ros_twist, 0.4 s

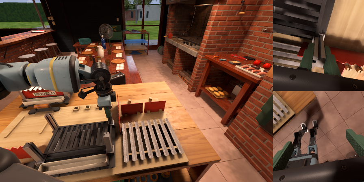R 350 -253 334, 0 0 -100, 0 -100 0, 110. L 436 266 133, 1 -1 -100, 90 43 0, 20. Base. Head 17 34. Camera 103 26 526, 79 24 -57, 29 -96 0

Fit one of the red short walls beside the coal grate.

right_twist: {linear: {x: 0.000, y: 0.000, z: 0.000}, angular: {x: 0.00, y: 0.00, z: 0.00}}
right_gripper: {position: 0.110}
left_twist: {linear: {x: 0.001, y: 0.000, z: 0.000}, angular: {x: 0.00, y: 0.00, z: 0.00}}
left_gripper: {position: 0.032}
cmd_vel: {linear: {x: 0.000, y: 0.000}, angular: {z: 0.000}}
head: {pan: 0.00, tilt: 0.00}
